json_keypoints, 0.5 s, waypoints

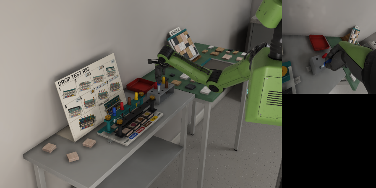R 563 -510 125, 0 0 -100, 36 -93 0, 7, tips 15 37 124, 24 57 126, 7 59 125, -10 43 56. Base. Camera 215 1194 972, 23 -85 -47, -97 -25 0
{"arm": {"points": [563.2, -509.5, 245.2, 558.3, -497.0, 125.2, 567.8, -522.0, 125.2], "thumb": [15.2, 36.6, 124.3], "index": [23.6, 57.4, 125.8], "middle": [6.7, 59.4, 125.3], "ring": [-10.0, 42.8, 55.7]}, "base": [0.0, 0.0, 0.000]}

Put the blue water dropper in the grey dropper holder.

{"arm": {"points": [563.4, -508.1, 208.1, 559.5, -498.7, 88.1, 567.1, -517.2, 88.1], "thumb": [16.0, 48.8, 120.1], "index": [22.2, 51.2, 123.8], "middle": [6.4, 53.2, 122.6], "ring": [-10.0, 42.4, 56.1]}, "base": [-0.1, 0.0, 0.000]}
